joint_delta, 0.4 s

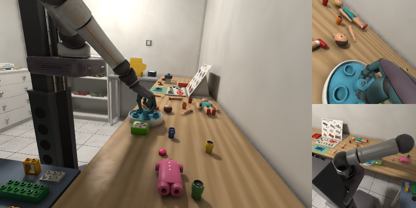R joints 61 74 51 132 23 -41 -82, 427 4 853, 1 4 -100, 98 19 2, 22, tips 16 27 125, 24 64 126, 6 63 125, -10 43 56, -22 42 51. Torso joints 770. Base. Camera 598 -725 1116, -16 94 -29, 98 18 6

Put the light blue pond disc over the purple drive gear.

R502490504502507506499499t500498500i500501500m500501500r500500500l500500500
